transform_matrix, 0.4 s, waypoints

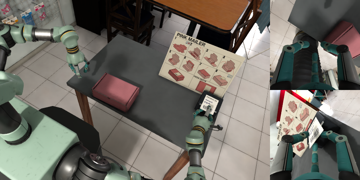R 666 -496 876, 98 -4 -17, -17 1 -98, 38, tips 0 -27 147, 23 13 146, -23 14 147. L 483 212 937, -3 -14 -99, 92 -38 2, 37, tips 0 27 147, 23 -13 146, -23 -14 146. Base. Camera -30 -354 1753, 56 24 -80, 48 -87 7
right matrix: -0.038 -0.174 0.984 0.666 -0.999 0.010 -0.037 -0.496 -0.004 -0.985 -0.175 0.876; gripper: 0.038; thumb: 0.000 -0.027 0.147; index: 0.023 0.013 0.146; middle: -0.023 0.014 0.147
left matrix: 0.379 0.925 -0.031 0.483 0.915 -0.379 -0.141 0.212 -0.142 0.025 -0.990 0.937; gripper: 0.037; thumb: 0.000 0.027 0.147; index: 0.023 -0.013 0.146; middle: -0.023 -0.014 0.146
base: 0.000 0.000 0.000

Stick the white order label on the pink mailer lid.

right matrix: -0.038 -0.176 0.984 0.668 -0.999 0.011 -0.037 -0.497 -0.004 -0.984 -0.176 0.876; index: 0.023 0.013 0.147
left matrix: 0.379 0.925 -0.031 0.483 0.914 -0.379 -0.142 0.212 -0.143 0.025 -0.989 0.937; index: 0.023 -0.013 0.147; middle: -0.023 -0.014 0.147
base: 0.001 -0.001 0.000
